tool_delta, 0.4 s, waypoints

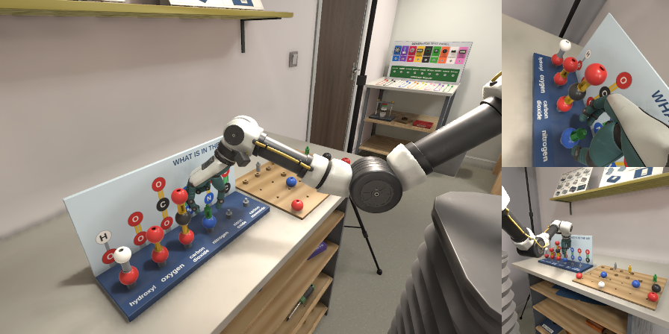R -123 415 576, 0 100 0, -98 0 -19, 40, tips 15 19 124, 24 74 125, 6 75 126, -10 42 58, -21 41 53. Base. Camera 520, -1 46 89, 100 2 0

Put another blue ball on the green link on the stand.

R471467469500500500508t500496500i499505500m500503500r500499506l500499506 B500501500
